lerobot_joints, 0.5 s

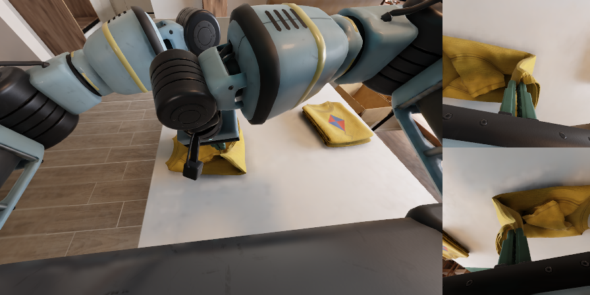R joints 136 10 -95 112 89 -100 104, 429 -26 940, 28 -24 -93, 10 97 -22, 2. L joints 122 9 -81 77 95 -88 -117, 543 -43 939, -3 -23 -97, -9 -97 23, 5. Torso joints 351. Base. Head -6 54. Camera 205 -7 1242, 58 -6 -81, -10 -100 0
{"right_j1.pos": 135.6, "right_j2.pos": 10.3, "right_j3.pos": -94.5, "right_j4.pos": 112.0, "right_j5.pos": 88.8, "right_j6.pos": -100.0, "right_j7.pos": 104.0, "right_grip.pos": 2, "left_j1.pos": 122.0, "left_j2.pos": 8.8, "left_j3.pos": -81.0, "left_j4.pos": 76.9, "left_j5.pos": 95.2, "left_j6.pos": -87.5, "left_j7.pos": -117.2, "left_grip.pos": 5, "t1.pos": 351.3, "forward.pos": 0.0, "left.pos": 0.0, "turn_left.pos": 0.0, "pan.pos": -5.7, "tilt.pos": 54.3}

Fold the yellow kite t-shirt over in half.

{"right_j1.pos": 135.6, "right_j2.pos": 10.3, "right_j3.pos": -94.5, "right_j4.pos": 112.1, "right_j5.pos": 88.8, "right_j6.pos": -100.0, "right_j7.pos": 103.9, "right_grip.pos": 0, "left_j1.pos": 122.0, "left_j2.pos": 8.8, "left_j3.pos": -81.0, "left_j4.pos": 76.8, "left_j5.pos": 95.2, "left_j6.pos": -87.5, "left_j7.pos": -117.2, "left_grip.pos": 6, "t1.pos": 351.3, "forward.pos": 0.0, "left.pos": 8.2, "turn_left.pos": 0.0, "pan.pos": -5.7, "tilt.pos": 54.3}
